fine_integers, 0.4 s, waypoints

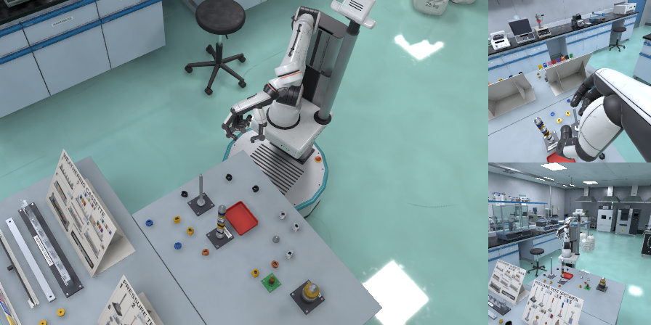R 573 104 446, 54 37 -76, 52 -85 -4, 27, tips 23 32 156, 24 99 156, 8 61 106, -14 57 94, -31 56 85. Base. Camera 1403 615 1805, -47 -28 -84, -61 79 8
57263,10449,44554,-26557,-7215,-9642,2663,2267,3245,15587,2354,9931,15618,831,6145,10561,-1436,5677,9356,-3067,5567,8469,0,0,0

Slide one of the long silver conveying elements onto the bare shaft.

55658,15269,36034,-26444,-8758,-8496,2241,2332,3476,15455,2374,9641,15559,881,6198,10423,-1441,5728,9204,-2987,5573,8403,0,-1,0
